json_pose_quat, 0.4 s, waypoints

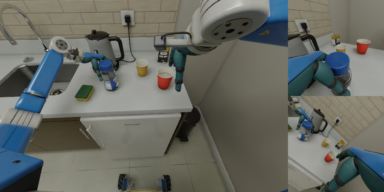R 426 -89 263, 0 0 -100, 100 0 0, 96, tips 15 -12 123, 21 106 124, 4 106 125. L 629 204 104, -29 -50 -82, -87 50 0, 92, tips 15 6 125, 21 -101 126, 4 -102 126. Base. Head 1 49. Camera 132 2 494, 66 1 -75, 2 -100 0
{"right": {"position": [0.426, -0.089, 0.263], "rotation": [0.000, -0.707, -0.707, 0.001], "gripper": 0.096, "thumb": [0.015, -0.012, 0.123], "index": [0.021, 0.106, 0.124], "middle": [0.004, 0.106, 0.125]}, "left": {"position": [0.629, 0.204, 0.104], "rotation": [0.260, 0.477, -0.826, 0.150], "gripper": 0.092, "thumb": [0.015, 0.006, 0.125], "index": [0.021, -0.101, 0.126], "middle": [0.004, -0.102, 0.126]}, "base": [0.000, 0.000, 0.000], "head": [0.021, 0.852]}

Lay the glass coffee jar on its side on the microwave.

{"left": {"position": [0.629, 0.204, 0.102], "gripper": 0.090, "thumb": [0.015, 0.008, 0.124], "index": [0.021, -0.096, 0.126], "middle": [0.004, -0.096, 0.125]}}
